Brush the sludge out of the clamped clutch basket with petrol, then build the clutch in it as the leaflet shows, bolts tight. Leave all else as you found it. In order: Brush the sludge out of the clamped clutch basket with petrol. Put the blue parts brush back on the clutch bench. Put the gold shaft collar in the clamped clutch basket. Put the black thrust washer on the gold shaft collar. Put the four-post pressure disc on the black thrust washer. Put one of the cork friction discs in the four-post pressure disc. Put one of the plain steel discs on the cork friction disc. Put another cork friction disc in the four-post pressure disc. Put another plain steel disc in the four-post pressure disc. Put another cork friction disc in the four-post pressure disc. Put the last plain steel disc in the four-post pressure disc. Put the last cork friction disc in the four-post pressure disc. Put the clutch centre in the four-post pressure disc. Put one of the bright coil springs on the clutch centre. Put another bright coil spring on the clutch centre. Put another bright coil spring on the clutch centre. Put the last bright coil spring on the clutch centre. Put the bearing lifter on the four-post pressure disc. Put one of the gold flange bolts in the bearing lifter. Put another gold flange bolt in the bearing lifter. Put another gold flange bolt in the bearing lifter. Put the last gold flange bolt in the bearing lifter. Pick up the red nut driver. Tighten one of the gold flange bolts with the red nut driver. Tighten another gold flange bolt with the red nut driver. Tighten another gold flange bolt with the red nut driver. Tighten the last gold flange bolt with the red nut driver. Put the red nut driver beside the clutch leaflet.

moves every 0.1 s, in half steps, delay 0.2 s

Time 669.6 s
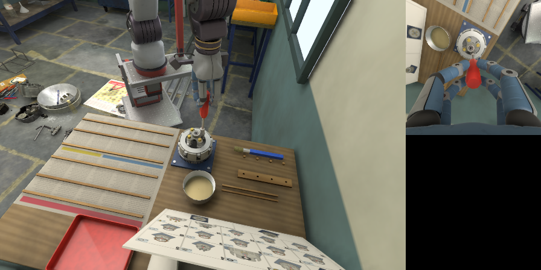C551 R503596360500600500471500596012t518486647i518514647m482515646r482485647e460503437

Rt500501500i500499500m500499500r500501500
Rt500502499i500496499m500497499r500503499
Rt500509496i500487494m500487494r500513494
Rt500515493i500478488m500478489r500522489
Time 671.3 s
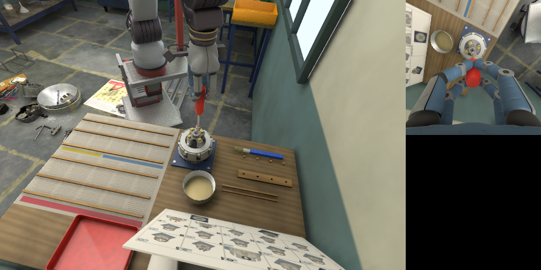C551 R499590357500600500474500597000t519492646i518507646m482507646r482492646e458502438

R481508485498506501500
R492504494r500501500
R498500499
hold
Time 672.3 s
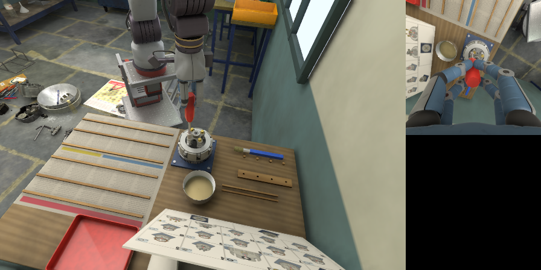C551 R493592353500600499479501598000t519492646i518508646m482508646r482491646e457503435

R499500502
R499500502502500499500
hold
hold
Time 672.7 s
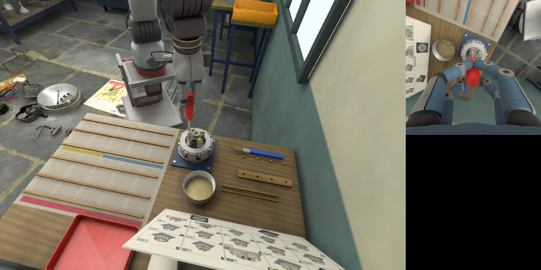C551 R493592354501600504479497598000t519492646i518508646m482508646r482491646e456503434

hold
hold
R499502498
R499504498498502501500
R499504498498510501500
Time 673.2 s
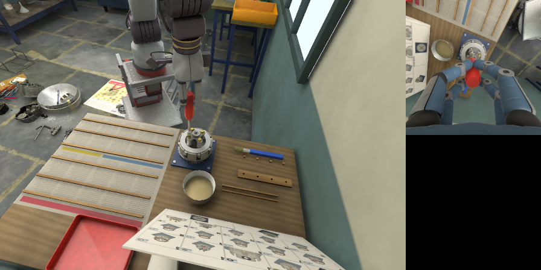C551 R493592354502600504479496598000t519492646i518508646m482508646r482491646e456503434

R500502500500528500500
R500502500499566498500
R500502500499600498500
R500500500502614499500
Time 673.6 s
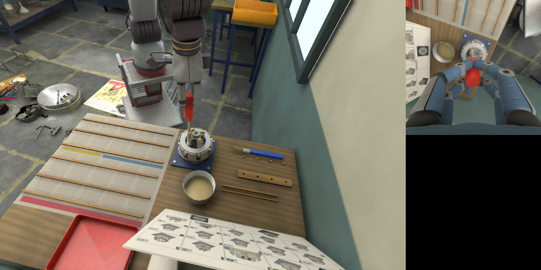C551 R493593353502600504489497599000t519492646i518508646m482508646r482491646e456503434

R502500499502618499500
R502500499500620500500
R500500500500620500500
R499502498502618499500
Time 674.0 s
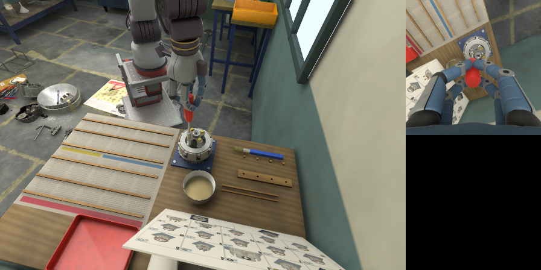C551 R493593353504600501564497577000t519492646i518508646m482508646r482491646e455503435

R499502498501618498500
R501502498500620500500
R500502500500620500500
R500502500500620500500
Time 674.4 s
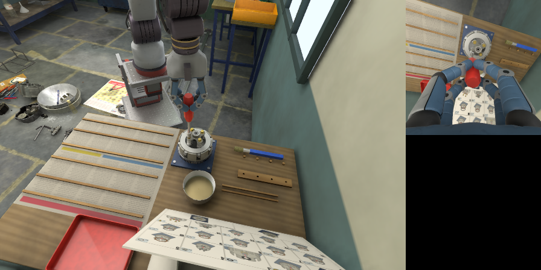C551 R493593353504600497600496499000t519492646i518508646m482508646r482492646e455502437

R500502500499620498500t500500501
R500502500499618498500
R498502501502618499500
R498502499502620499500
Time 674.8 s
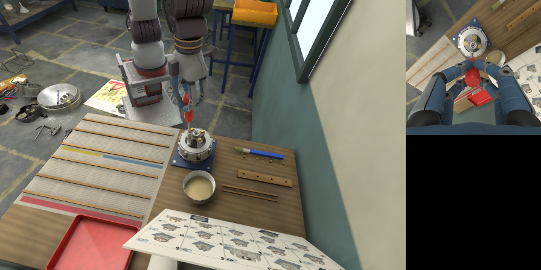C551 R493594353500600495561496421000t519492646i518508646m482508646r482491646e456502437

R498502499500620500500
R498502501499620498500
R500502500501620498500
R498502501501620498500
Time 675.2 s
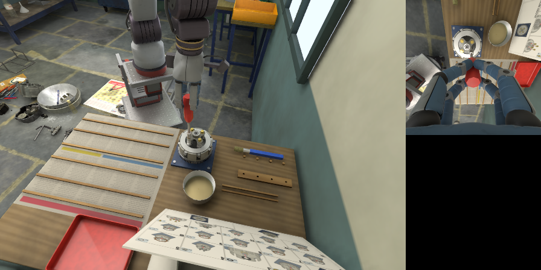C551 R492594353497600497478496403000t519492646i518508646m482509646r482491646e457503436

R499502502501618498500
R501502502499618496500
R500502500499620496500
R501502502499620498500
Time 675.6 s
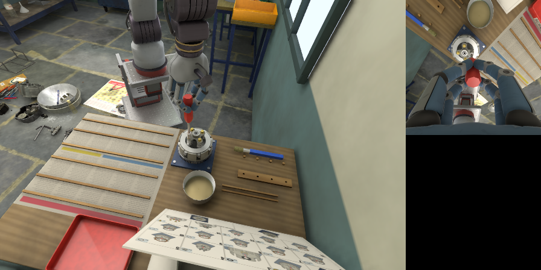C551 R492594353497600500410498456000t519492646i518508646m482509646r482492646e457503434

R501502502499620498500
R502502501499618498500
R501502502499610498500
R501502502498570501500
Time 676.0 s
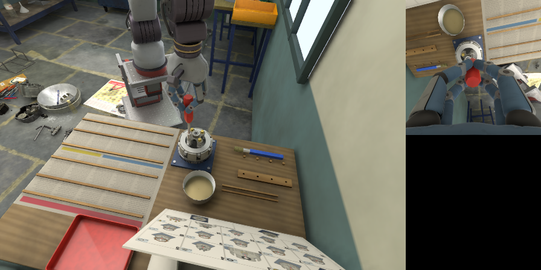C551 R492595353500600501410499543000t519492646i518508646m482508646r482492646e457503435

R500500500498526501500
R502500499500504500500
hold
R500502500500500500500m500501500
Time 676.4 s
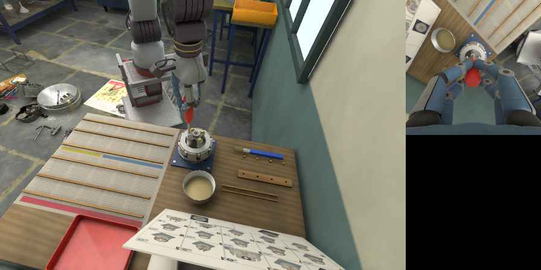C551 R492595354500600499444500583000t519492647i518508646m482508646r482492646e456503435

Rt499498500i500502500m500502500r500498500
Rt499494500i500506501m500505501r500494501
Rt499492500i500508501m500507501r500492501
Rt499492500r500493500
Rt499494500i500504500m500504500r500494500
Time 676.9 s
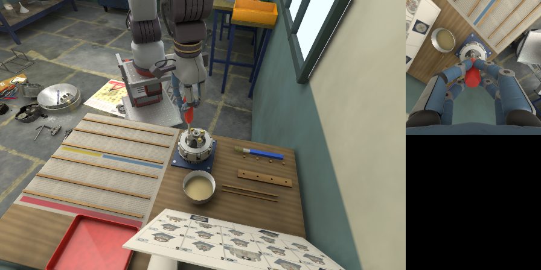C551 R492595354500600500444500583003t519490646i518510646m482510646r482490646e456503435

hold
Rr500497500
hold
Ri500499500m500499500r500500499
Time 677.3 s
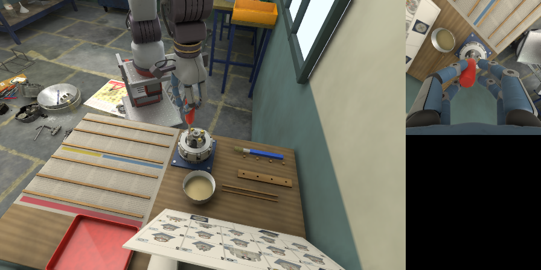C551 R492595354500600500444500583017t519483646i518516647m482516647r482483646e456503435

R500500500500496500500t500505498i500492497m500492497r500508497
R500500500500480500500t500510496i500485494m500485494r500515495
R500500500500460500500t500513495i500481492m500481492r500519493
R500498500500426500500i500488495m500488495r500513495
R500498500500396500500t500504500i500495499m500496499r500506499
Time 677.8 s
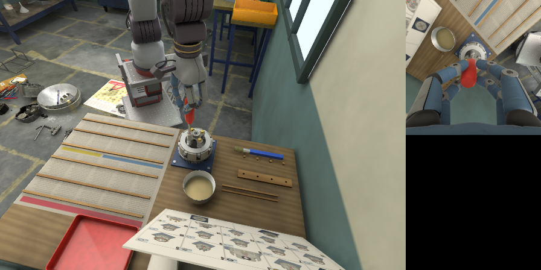C551 R492595354500600500439500579008t519486645i518510644m482510644r482488644e456503435

R500498500498384501500t500501501i500499501m500499501r500503500
R500500500498382501500t499499501i500501501m500501501r500500501
R500500500500382500500t499498501i500502501m500503502r500499501
R501502498500382500500t499497501i500503501m500504502r500498501
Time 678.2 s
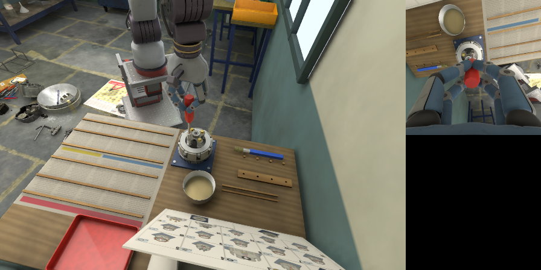C551 R492595353500600500403500522000t519490644i518506644m482505643r482492644e456503435

R499502498498382501500t500499501i500501501m500502501
R500502500498380501500t500499501i500501501m500501501
R500500500501380502500i500502501m500503501r500499501
R500500500501382502500t500497501i500505501m500506501r500496501
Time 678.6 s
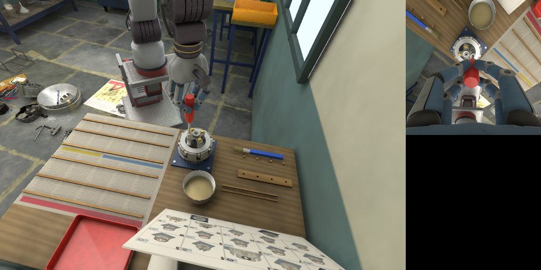C551 R492595353500600500421500439005t519488645i518509645m482508645r482490645e456503435

R500502500500382500500t500499500i500500501m500501500r500499500
R500500500500382500500t500497500i500504500m500504500r500497500
R500500500498382501500t500499500i500503500
R500500500498380501500t500497501i500505501m500505501r500496501
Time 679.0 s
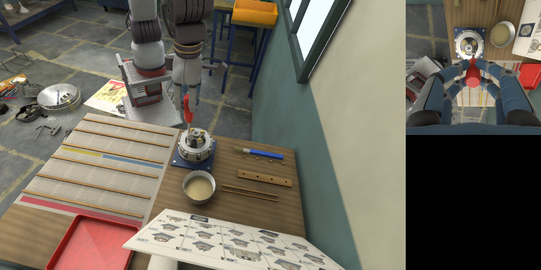C551 R492595353500600500486500401009t519487646i518512646m482512646r482488646e456503435

R500500500500380500500i500503501
R502502499500382500500t500499500i500502500
R500500500500382500500
R500500500499382502500
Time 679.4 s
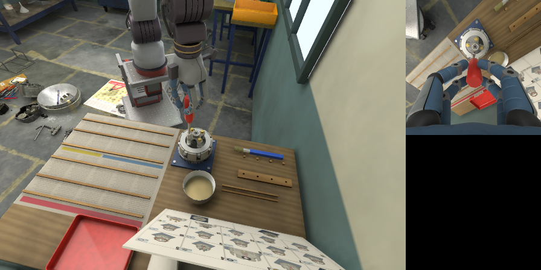C551 R492595353500600500576500435016t519484647i518516647m482515647r482484647e456503435

R499500498498382501500
R502502499500380500500
R500502500501380502500
R500500500499382502500
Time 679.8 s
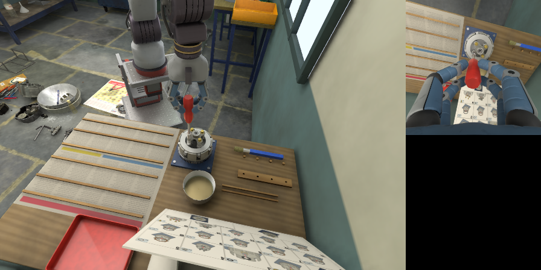C551 R492595353500600499600500507017t519484646i518516646m482516647r482484647e456503435

R500500500498382501500
R500500500500382500500
R500500500500382500500
R500500500500390500500
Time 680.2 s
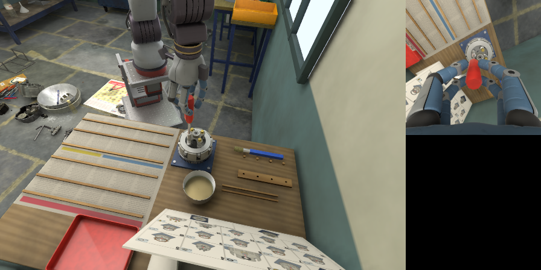C551 R492596353500600500548501588017t519484646i518517646m482516647r482484647e457503435

R500500500500430500500
R499500498500474500500
hold
hold
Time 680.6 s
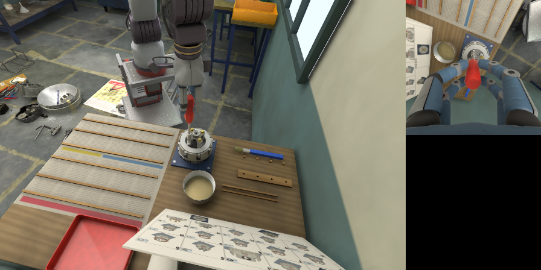C551 R492596353500600500477500597017t519484646i518517646m482516647r482484647e457503435

Rt500501500i500499500m500498500r500502500
Rt500505500i500495500m500495500r500505500
Rr500506500
Rt500505500i500495500m500495500r500505500
Rt500503499i500496499m500495498r500505498
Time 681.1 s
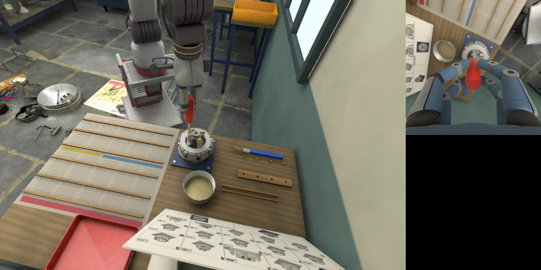C551 R492596353500600500475500597015t519485646i518516646m482515647r482485647e457503434

Rt500511495i500484493m500483492r500516492
Rt499500500i500499500m500499500r500501500
Rt500504499i500493498m500493498r500507498
Rt499508496i500488494m500487494r500513494
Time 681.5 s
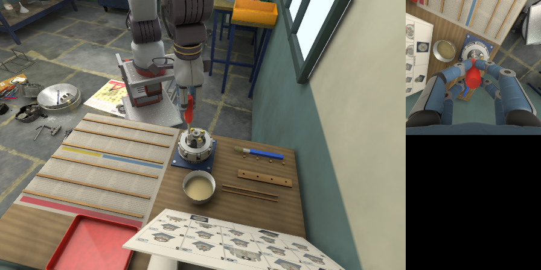C551 R492596353500600500475500597000t519492645i518508645m482507645r482493645e457503434

Rt500512494i500483491m500483491r500518491
Rt499509496i500487494m500487494r500513494
R500500500500508500500t499506498i500491496m500490496r500510496
R500500500500518500500t499505499i500492497m500492497r500509497
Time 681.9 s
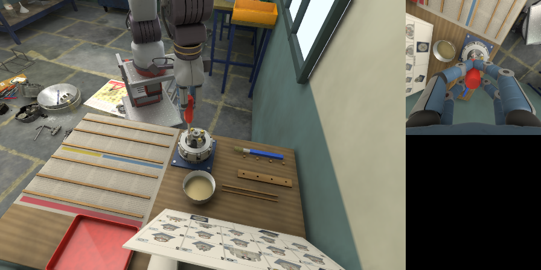C551 R492596353500600500475500597000t519494644i518506644m482506645r482494645e457503434

R500500500500534500500t499504499i500493497m500493497r500507497
R500500500500552500500t499502499i500495498m500496498r500505498
R500500500500580500500t499501500i500497499m500497499r500503499
R500500500500604500500t499500500i500498500m500499500r500502500
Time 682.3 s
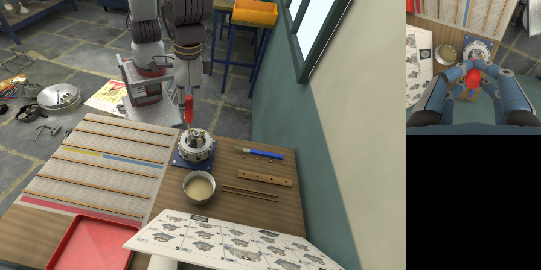C551 R492596353500600500494500600000t519494645i518507645m482506645r482494645e457503434

R500500500500614500500i500499500m500499500r500501500
R501500502502616499500t500499500i500499500m500499500r500500499
R501502502502616499500i500499500m500500499r500499500
R500502500500618500500i500501500m500501500
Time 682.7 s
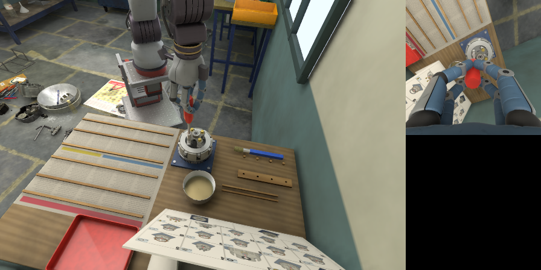C551 R492596353500600499556501583000t519493646i518507646m482507646r482493646e457503435

R499500498500618500500
R500500500501616498500
R500502500501616498500t499499500
R500500500500618500500
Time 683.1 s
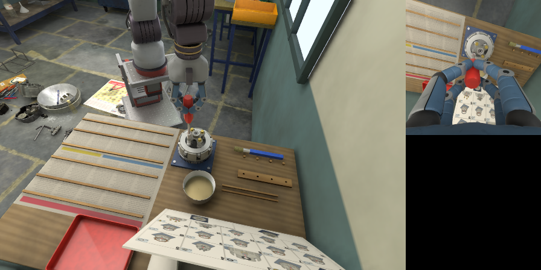C551 R492596353500600500600500499000t519492646i518508646m482508646r482492646e457503435

R500500500500618500500r500499500
R500500500500616500500i500499500m500499500r500501500
R500502500502616499500t499501500i500498499m500497499r500502499
R500502500501618498500t499503499i500496498m500496498r500504498
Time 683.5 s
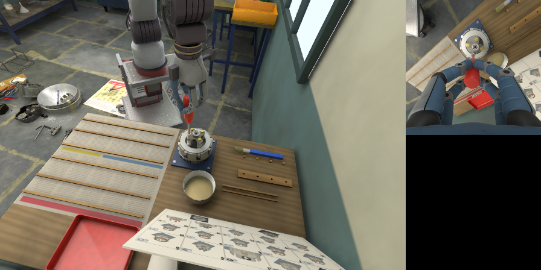C551 R492596353500600500563500423000t519492646i518508646m482508646r482492646e457503435

R500500500500618500500
R500500500500616500500i500497499m500497499r500503499
R500500500500616500500t500501500
R500500500500618500500i500498500
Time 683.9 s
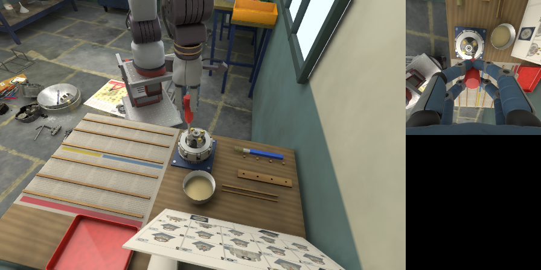C551 R492596353500600500492500400000t519492646i518507645m482507645r482493645e457503435

R500500500500618500500r500502500
R500500500499616498500i500499500m500499500r500501500
R500502500499616498500t499500500
R500502500502618499500m500499500r500500499
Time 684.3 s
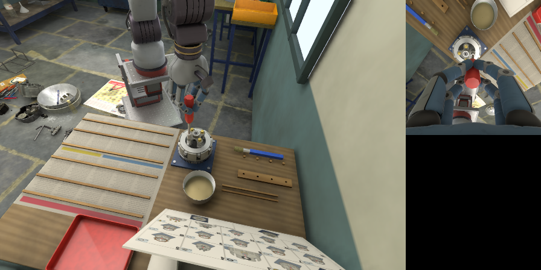C551 R492596353500600500413500451000t519492646i518508646m482507646r482492646e457503435

R500500500502618499500i500500499m500500499
R500502500500616500500i500501500m500501500r500499500
R500502500500616500500t499500500
R500500500500610500500
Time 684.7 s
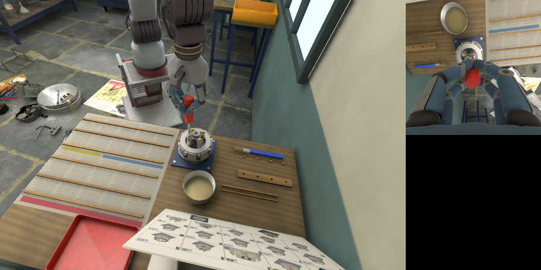C551 R492596353500600500407500536000t519492646i518508646m482508646r482492645e457503434

R500500500500568500500t500501500i500498500m500498500r500501500
R500500500500524500500m500497500r500503500
hold
Rt499500500i500499500m500499500r500501500
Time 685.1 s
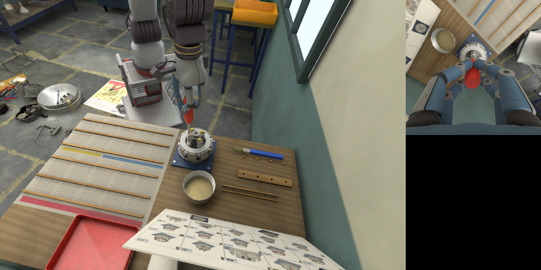C551 R492596353500600500444500583001t519492646i518508646m482508646r482492646e457503435

Rm500500499r500500499
Rt499498500i500502500m500502500r500498500
Rt499494500i500505500m500506500r500494500
Rt499492501i500508501m500508501r500492501
Rr500492501
Rt499495500i500505500r500493501
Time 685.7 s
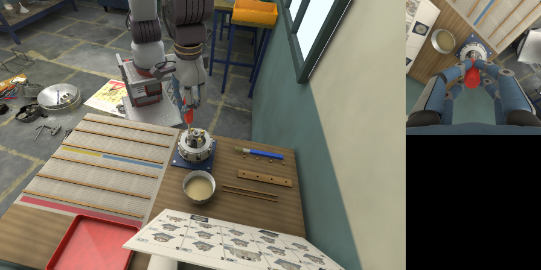C551 R492596353500600500446500584004t519490646i518510646m482509646r482491646e457503435

Rt499496500m500502500
Rr500496501
hold
hold
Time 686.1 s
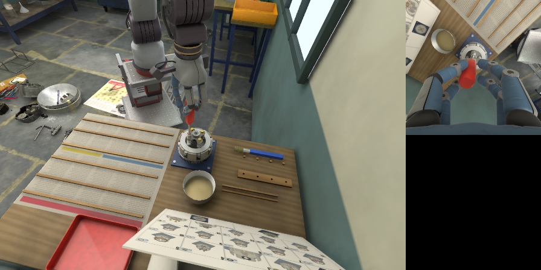C551 R492596353500600500445500584018t519482647i518516647m482516647r482484646e457503435

R500500500500498500500t500501500r500498500
R500502500500482500500i500499499m500499499r500500499
R500502500500458500500t500505499i500493498m500493498r500507498
R500500500500424500500t500508497i500488496m500488496r500513496
